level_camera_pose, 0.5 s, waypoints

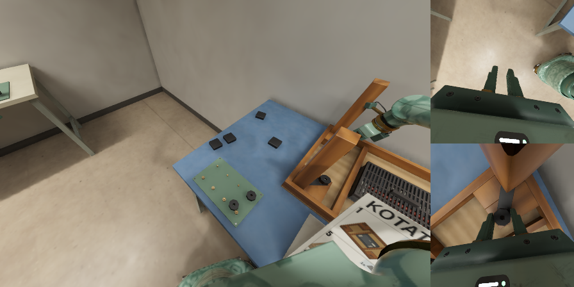R 591 474 418, -10 96 25, 93 0 37, 35. L -482 189 243, -10 98 19, 87 18 -46, 21. Base. Head -15 50. Camera 547, 0 76 64, 100 0 0
R648619354490596525593500537035 L379547311490598519587518454021 B500500500 E500500

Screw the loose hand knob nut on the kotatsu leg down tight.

R648619354518597518568501427025 L380547311490598519587518454021
